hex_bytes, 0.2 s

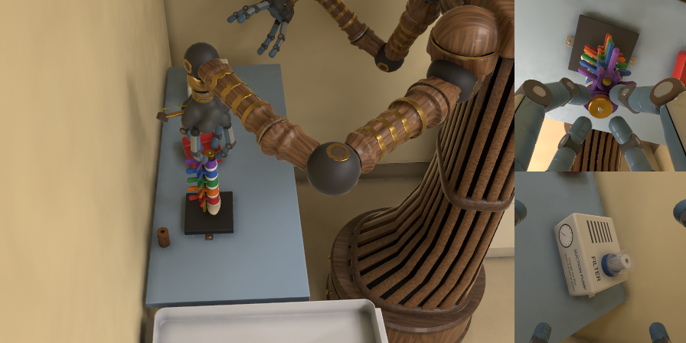R -23 1129 1794, -70 50 -51, -65 -16 74, 195, tips 0 -110 179, 109 0 179, 0 109 179, -109 0 179. L -131 1069 1148, 0 100 0, -90 0 43, 37, tips 0 28 179, 28 0 179, 0 -28 179, -28 0 179. Base. Camera 1328, 0 71 71, 100 0 0

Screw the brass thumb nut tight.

8008008008008008000008008008008008008008008008008008008007FE7F880E7FF7FD364D05800800800800800800800800800800800800800800800
